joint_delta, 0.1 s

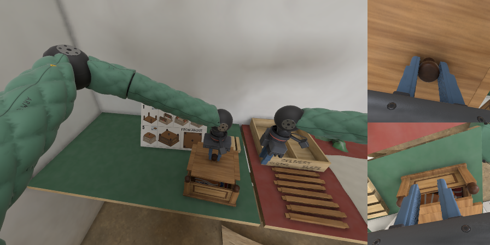R joints 111 82 -121 134 86 -75 -20, 530 -402 224, 3 10 -99, -94 33 0, 26. L joints 101 4 -114 105 96 -65 77, 597 -216 180, 0 0 -100, 34 94 0, 27. Torso joints 758. Camera 149 -19 732, 79 -10 -60, -13 -99 0

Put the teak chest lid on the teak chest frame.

L493498495497493503507473
